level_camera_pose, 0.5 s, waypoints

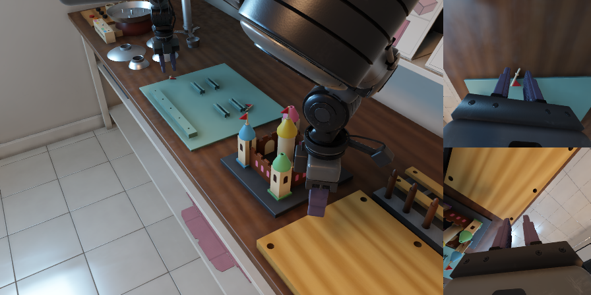R 149 527 510, 0 100 0, -22 0 -98, 27. L -235 707 1424, 0 100 0, 96 0 29, 30. Base. Camera 748, -2 61 79, 100 4 0
R537632377500600500478500402027 L441677606500600500596500529030 B500500500

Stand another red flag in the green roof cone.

L442684606500600500597500526023
